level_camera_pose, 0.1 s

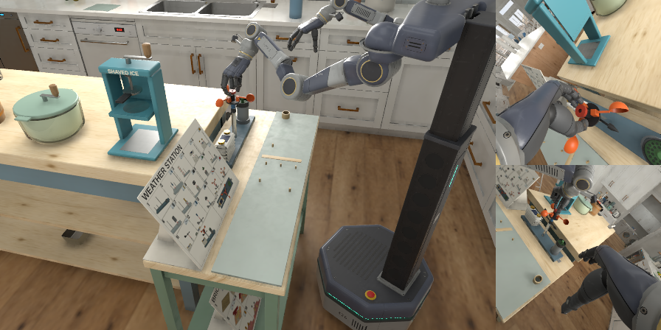R 233 583 1610, -17 98 -3, -97 -17 -19, 96, tips 15 -12 123, 21 106 124, 4 106 125, -13 107 122, -28 104 102. L -77 659 1367, 0 100 0, 76 0 65, 33, tips 15 -23 124, 24 -71 126, 6 -71 125, -10 -40 66, -22 -39 59. Base. Camera 1705, -1 61 80, 100 2 0
R558646653483598497403483481096t500500500i500500500m500500500r500500500l500500500 L481665592500600500576500565033t500500500i500500500m500500500r500500500l500500500 B500500500

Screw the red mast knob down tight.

L481665592500600500576500565030t500498500i500504500m500504500l500500499
